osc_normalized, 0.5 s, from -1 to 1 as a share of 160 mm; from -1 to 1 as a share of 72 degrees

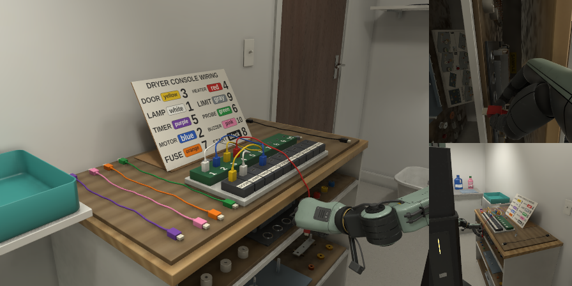R 217 -403 733, -68 -38 -62, 31 -92 22, 2, tips 19 40 148, 21 70 149, 8 52 79, -13 50 70. Base. Camera 1051 -76 1267, -74 -59 -32, -62 78 0

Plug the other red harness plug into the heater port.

[0.006, 0.237, 0.292, 0.033, -0.032, 0.050, 1.00, 0.000, 0.000, 0.000, 0.000, 0.000, 0.000, 0.000, 0.008, -0.006, 0.000, 0.003, -0.010, 0.000, 0.000, 0.000]
